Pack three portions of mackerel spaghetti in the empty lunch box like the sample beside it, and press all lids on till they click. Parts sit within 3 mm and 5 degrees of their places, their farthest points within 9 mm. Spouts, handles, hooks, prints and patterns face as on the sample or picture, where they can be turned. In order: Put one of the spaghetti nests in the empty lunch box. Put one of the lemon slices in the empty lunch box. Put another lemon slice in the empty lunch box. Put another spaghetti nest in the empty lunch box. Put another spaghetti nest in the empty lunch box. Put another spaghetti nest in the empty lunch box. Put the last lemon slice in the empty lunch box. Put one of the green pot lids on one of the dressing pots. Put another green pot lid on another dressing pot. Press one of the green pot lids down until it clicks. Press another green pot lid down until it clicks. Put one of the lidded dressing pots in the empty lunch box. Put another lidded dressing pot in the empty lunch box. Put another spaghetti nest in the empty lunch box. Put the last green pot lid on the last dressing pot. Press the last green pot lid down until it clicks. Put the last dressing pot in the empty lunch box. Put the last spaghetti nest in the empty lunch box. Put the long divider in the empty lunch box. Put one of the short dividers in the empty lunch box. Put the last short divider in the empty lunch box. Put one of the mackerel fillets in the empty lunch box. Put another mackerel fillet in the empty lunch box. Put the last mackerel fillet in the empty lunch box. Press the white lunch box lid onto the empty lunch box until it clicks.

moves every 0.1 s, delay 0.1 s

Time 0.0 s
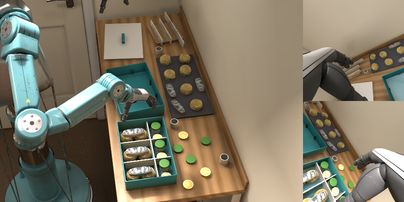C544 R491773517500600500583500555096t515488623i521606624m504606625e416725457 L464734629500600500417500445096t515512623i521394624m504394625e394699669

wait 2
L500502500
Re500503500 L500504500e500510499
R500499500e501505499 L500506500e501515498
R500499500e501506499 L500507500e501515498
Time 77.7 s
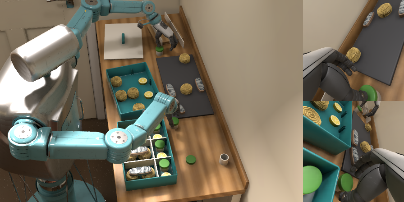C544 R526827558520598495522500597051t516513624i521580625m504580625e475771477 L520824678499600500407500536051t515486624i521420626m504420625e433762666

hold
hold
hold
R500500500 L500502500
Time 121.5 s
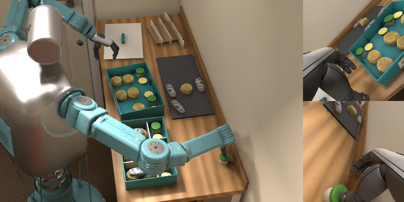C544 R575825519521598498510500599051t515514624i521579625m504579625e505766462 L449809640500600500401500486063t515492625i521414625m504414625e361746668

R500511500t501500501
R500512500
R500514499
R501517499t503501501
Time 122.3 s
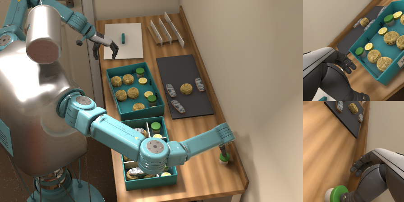C544 R575826519522597495511503599051t514514624i521579625m504579625e505766463 L449809640500600500401500486063t515492625i521414625m504414625e361746668

Rt501501500
R499504500
hold
hold
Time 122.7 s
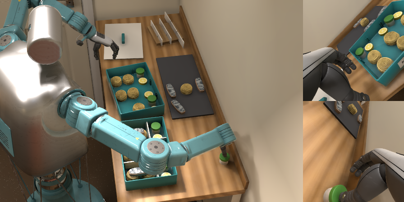C544 R576826519521598497511501599051t515514625i521579625m504579625e505766463 L449809640500600500401500486063t515492625i521414625m504414625e361746668

R499501499501499501500
R499496499
R498494494501496500500
R497495485501491500500t500500499
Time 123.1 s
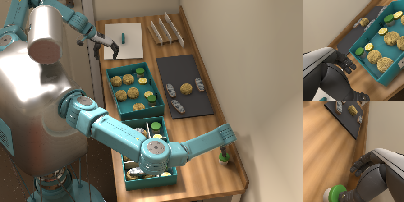C544 R575825518520598498509501600051t516514625i521579625m504579625e505766462 L449809640500600500401500486063t515492625i521414625m504414625e361746668

R497498481500489500500t499500500
R498501483500489500500
R498506489500492500500t499500500
R499511495t499500500
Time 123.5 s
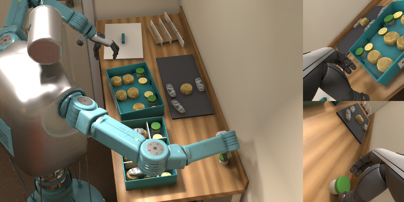C544 R574824511521598501494500600051t516514625i521579625m504579625e504766461 L449809640500600500401500486063t515492625i521414625m504414625e361746668

R500512498
R500511500
R500508500
hold
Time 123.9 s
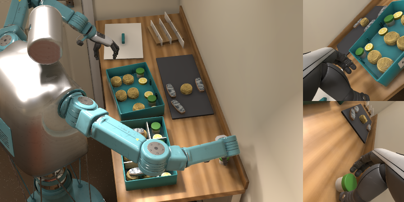C544 R574829511521598502492500600051t515514625i521579625m504579625e504767462 L449809640500600500401500486063t515492625i521414625m504414625e361746668

hold
Rt500501500
Rt500506500i500494500m500495501
Rt500512500i500488500m500489501
Rt500501500i500498500m500498500
Rt500505499i500497499m500499499
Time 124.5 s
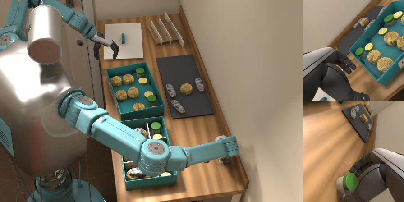C544 R574829511521598501492500600042t515518625i521574625m504575626e505767462 L449809640500600500401500486063t515492625i521414625m504414625e361746668

Rt500509498i499496499m500499499
Rt501513498i499492499m500495499
hold
hold
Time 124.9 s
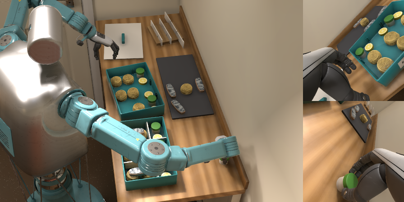C544 R574829511521598501492500600035t515523624i521572625m504574625e505767462 L449809640500600500401500486063t515492625i521414625m504414625e361746668

R496497505500499500500
R490493513500498500500
R482490524500497500500t500509498
R473488535500496501500
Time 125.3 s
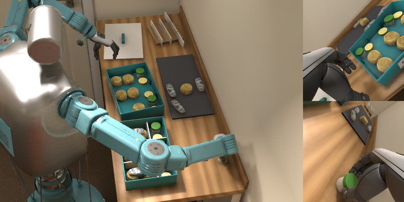C544 R572828513521598502491500600035t515523624i521572625m504573625e504766461 L449809640500600500401500486063t515492625i521414625m504414625e361746668

R467488543500494501500
R464488548500493500500
R462488550500493500500
R461487550501493500500
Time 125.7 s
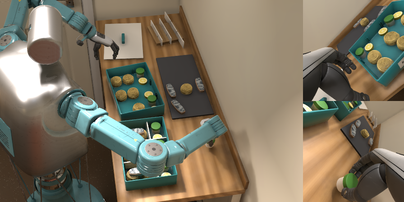C544 R559823531520598503483501599035t515523624i521572625m504573625e503765460 L449809640500600500401500486063t515492625i521414625m504414625e361746668

R462487550501493500500e509500513
R462488549500493501500
R462488550500493501500
R462488550501494500500
